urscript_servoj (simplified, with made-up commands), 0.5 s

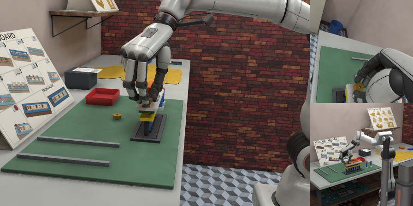R joints 3 -4 89 5 89 -87, 542 100 130, 0 0 -100, 58 82 0, 17, tips 22 48 176, 34 85 177, 8 86 177, -15 61 80, -31 59 72. Torso joints 196. Base. Camera 439 895 368, 10 -95 -30, -99 -12 4
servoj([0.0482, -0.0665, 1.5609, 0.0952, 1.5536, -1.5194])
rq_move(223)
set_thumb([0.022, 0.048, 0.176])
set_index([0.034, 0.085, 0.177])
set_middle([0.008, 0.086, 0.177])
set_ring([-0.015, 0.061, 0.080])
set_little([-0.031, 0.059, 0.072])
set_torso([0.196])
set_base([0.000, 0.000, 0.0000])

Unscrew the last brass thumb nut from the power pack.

servoj([-0.0156, -0.1663, 1.6572, 0.0130, 1.3331, -1.0582])
rq_move(213)
set_thumb([0.022, 0.045, 0.176])
set_index([0.034, 0.088, 0.177])
set_middle([0.008, 0.089, 0.177])
set_ring([-0.015, 0.060, 0.080])
set_little([-0.030, 0.059, 0.072])
set_base([0.000, 0.000, 0.0001])
